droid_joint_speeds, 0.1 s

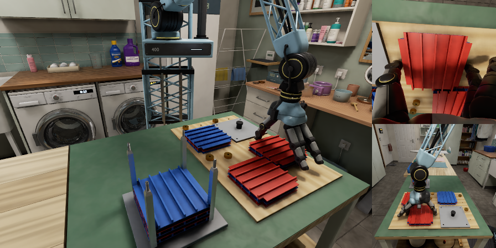R joints -31 57 4 93 -6 29 15, 650 389 36, 0 0 -100, 92 39 0, 152, tips 0 -90 176, 30 125 157, 0 88 179, -30 119 162. Torso joints 702. Base. Camera 1213 17 413, -89 7 -44, 7 100 1

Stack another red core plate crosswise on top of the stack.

[0.00, 0.00, 0.00, 0.00, 0.00, 0.00, 0.00, 0.02, 0.000, 0.010, -0.003, 0.000, 0.000, 0.000, 0.000, 0.000, 0.000, 0.000, 0.000, 0.000, 0.000, 0.000, 0.000, 0.00]
